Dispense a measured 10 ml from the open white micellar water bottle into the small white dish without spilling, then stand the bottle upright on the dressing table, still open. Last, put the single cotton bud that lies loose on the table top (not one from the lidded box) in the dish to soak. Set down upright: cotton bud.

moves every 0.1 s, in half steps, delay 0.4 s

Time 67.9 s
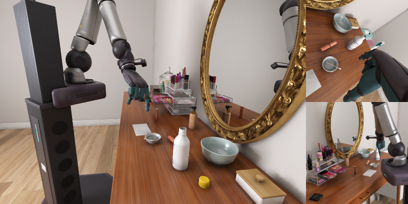C515 R486542394492599492569500428072t515488623i515606623m507544574r490540566l479539560e434421457

hold
hold
hold
hold
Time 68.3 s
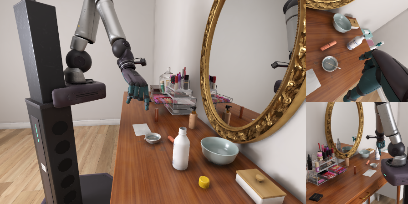C515 R486542394491599491569500428072t515488623i515606623m507544574r490540566l479539560e434420457

hold
hold
hold
hold
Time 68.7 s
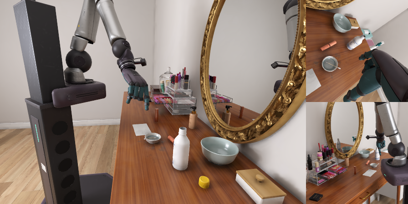C515 R486542394491599492569500428072t515488623i515606623m507544574r490540566l479539560e434420457

hold
hold
hold
hold
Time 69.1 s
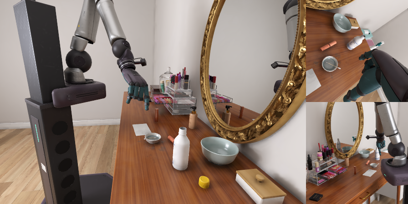C515 R486542394491599492569500428072t515488623i515606623m507544574r490540566l479539560e434420457

hold
hold
hold
hold
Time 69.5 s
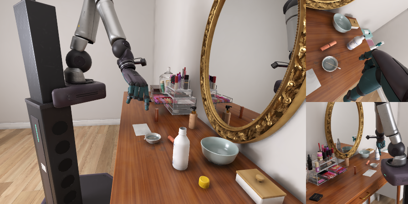C515 R486542394491599492569500428072t515488623i515606623m507544574r490540566l479539560e434420457

hold
hold
hold
hold
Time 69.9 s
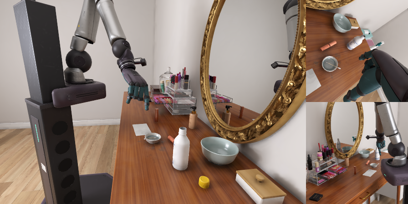C515 R486542394491599492569500428072t515488623i515606623m507544574r490540566l479539560e434420457

hold
hold
hold
hold
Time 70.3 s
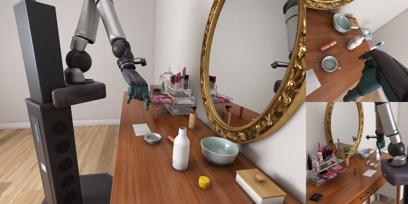C515 R486542394491599492569500428072t515488623i515606623m507544574r490540566l479539560e434420457

hold
hold
hold
hold
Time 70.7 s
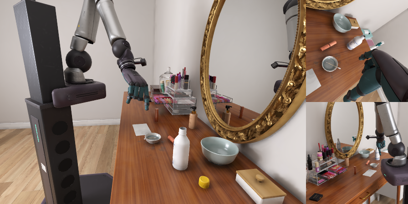C515 R486542394491599492569500428072t515488623i515606623m507544574r490540566l479539560e434420457

hold
hold
hold
hold
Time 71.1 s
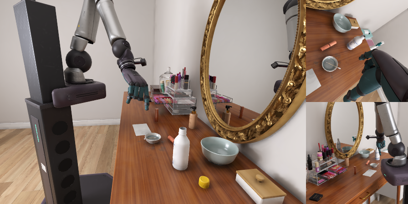C515 R486542394491599492569500428072t515488623i515606623m507544574r490540566l479539560e434420457

hold
hold
hold
hold
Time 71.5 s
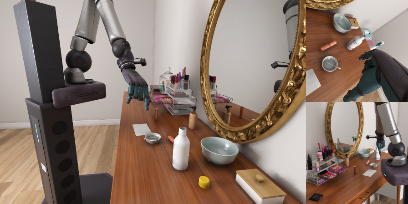C515 R486542394491599492569500428072t515488623i515606623m507544574r490540566l479539560e434420457

hold
hold
hold
hold
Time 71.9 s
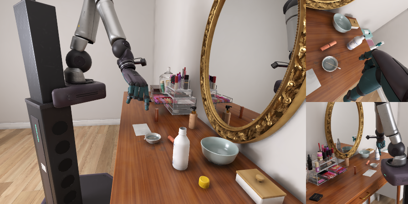C515 R486542394491599492569500428072t515488623i515606623m507544574r490540566l479539560e434420457

hold
hold
hold
hold
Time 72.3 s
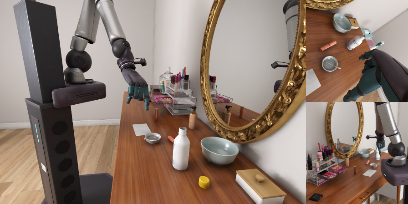C515 R486542394491599492569500428072t515488623i515606623m507544574r490540566l479539560e434420457

hold
hold
hold
hold
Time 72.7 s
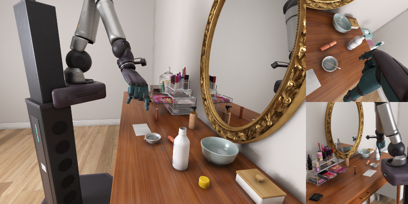C515 R486542394491599492569500428072t515488623i515606623m507544574r490540566l479539560e434420457

hold
hold
hold
hold
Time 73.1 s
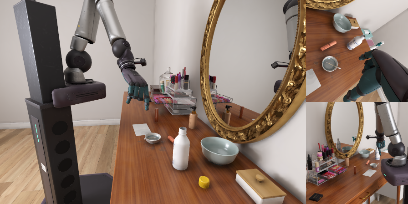C515 R486542394491599492569500428072t515488623i515606623m507544574r490540566l479539560e434420457

hold
hold
hold
hold
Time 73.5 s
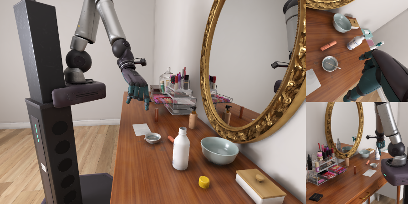C515 R486542394491599492569500428072t515488623i515606623m507544574r490540566l479539560e434420457

done
